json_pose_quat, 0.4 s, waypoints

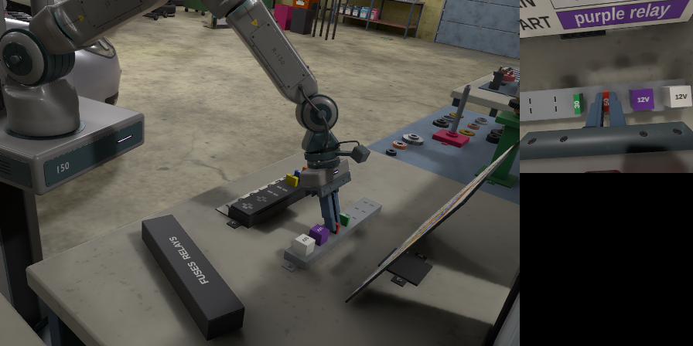R 724 75 37, 35 -11 -93, -29 -96 0, 8. Camera 826 -680 493, -30 85 -44, 91 39 12
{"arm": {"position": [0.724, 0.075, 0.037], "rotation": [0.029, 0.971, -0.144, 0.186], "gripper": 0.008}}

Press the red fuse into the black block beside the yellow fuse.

{"arm": {"position": [0.721, 0.076, 0.071], "gripper": 0.000}}
